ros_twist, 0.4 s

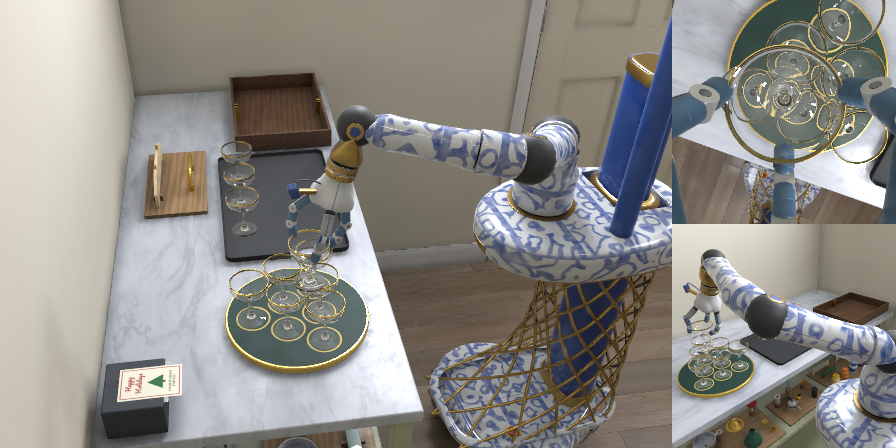R 655 166 237, 33 8 -94, -22 -96 -16, 71, tips 0 -49 147, 43 26 146, -27 16 146. Camera 923 1262 1135, -22 -77 -60, -96 26 1

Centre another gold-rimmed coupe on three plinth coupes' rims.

twist: {linear: {x: -0.001, y: 0.001, z: -0.008}, angular: {x: 0.00, y: 0.00, z: 0.00}}
gripper: {position: 0.056}
thumb: {thumb_x: 0.000, thumb_y: 0.000, thumb_z: 0.000}
index: {index_x: 0.000, index_y: 0.000, index_z: 0.000}
middle: {middle_x: 0.000, middle_y: 0.000, middle_z: 0.000}
